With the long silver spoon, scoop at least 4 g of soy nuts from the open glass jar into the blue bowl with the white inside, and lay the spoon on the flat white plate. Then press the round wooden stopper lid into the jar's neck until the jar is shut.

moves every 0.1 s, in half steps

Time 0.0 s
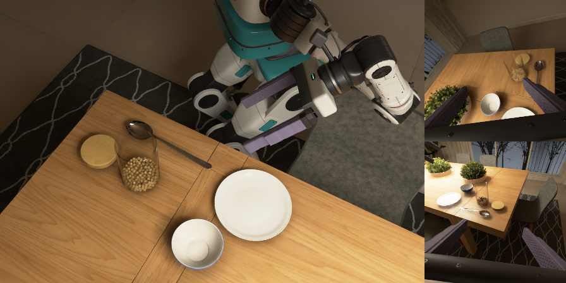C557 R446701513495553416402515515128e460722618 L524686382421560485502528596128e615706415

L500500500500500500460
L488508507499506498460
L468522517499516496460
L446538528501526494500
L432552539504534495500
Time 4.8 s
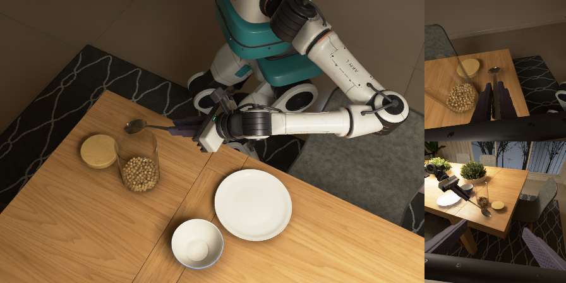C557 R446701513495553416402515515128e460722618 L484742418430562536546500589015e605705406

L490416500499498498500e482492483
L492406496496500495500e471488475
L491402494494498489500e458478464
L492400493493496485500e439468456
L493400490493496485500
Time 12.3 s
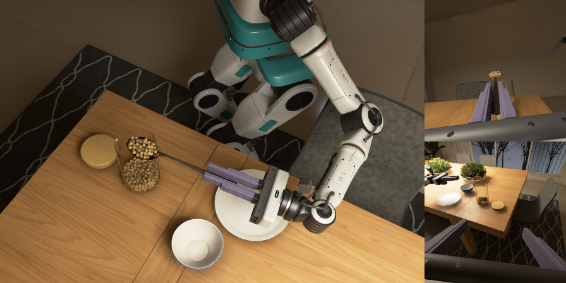C557 R446701513495553416402515515128e460722618 L507724374406488532532500595014e605733420

L563514437499490496500
L565522433499488496500
L566526435498488497500
L564530436499488496500
L562534436498488494500
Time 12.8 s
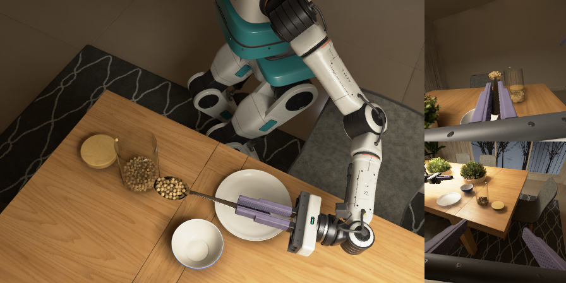C557 R446701513495553416402515515128e460722618 L525730357403493523523500597014e604728415

L560538437498488494500
L558542441500488493500
L546544452505488486500
L530538467510490477500
L511522484521490469500
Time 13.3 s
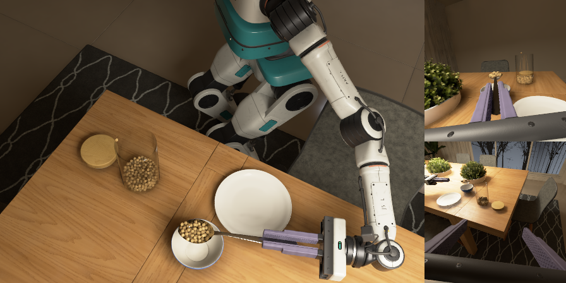C557 R446701513495553416402515515128e460722618 L539741342401505512512495599014e600721407

L498506497532490463500
L494498505541488469500
L491494504547484476500e530472513
L492492503551482481500e522474509
L494492502549482482500e516470505
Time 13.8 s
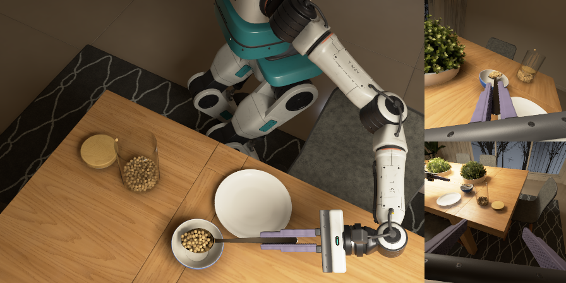C557 R446701513495553416402515515128e460722618 L537741343405530508493455589014e610712412

L496494501549480485500
L496496501550478487500
L498498501550476490500
L498498501550476490500
L498498501550476490500
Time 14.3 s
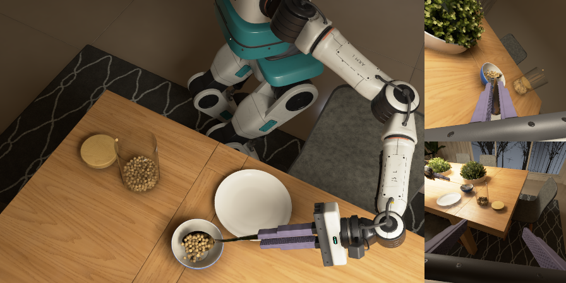C557 R446701513495553416402515515128e460722618 L537741343409540505469422555014e613703413

L497496500550476490500
L498498501547476489500
L498498501543478490500
L500498500537482492500
L498496501531486494500
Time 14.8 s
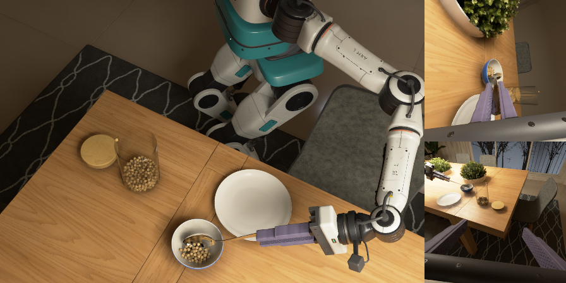C557 R446701513495553416402515515128e460722618 L536740343412547505453412510014e613694412

L500490503525486493500
L499482506521488494500
L499468508502498496500e509490508
L497458512483510498500
L498452514471518502500
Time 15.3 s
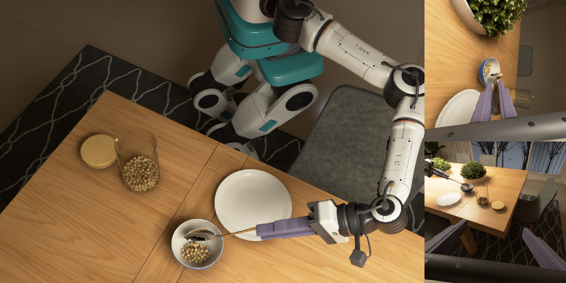C557 R446701513495553416402515515128e460722618 L536734345415552505448415502014e615690413

L498456514467520503500
L499474508478514501500
hold
L499498498
hold
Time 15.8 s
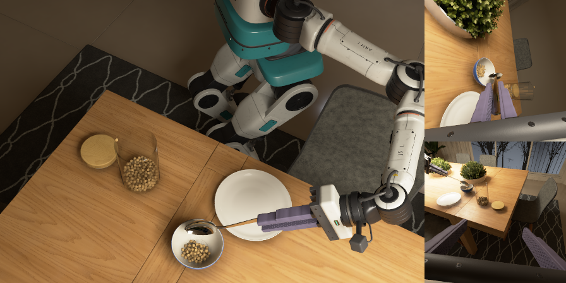C557 R446701513495553416402515515128e460722618 L535728347415552505450416520014e616689415

hold
hold
L504500509490508503500
L511500517479516506500
L515500523470524507500
L520500530464532509500
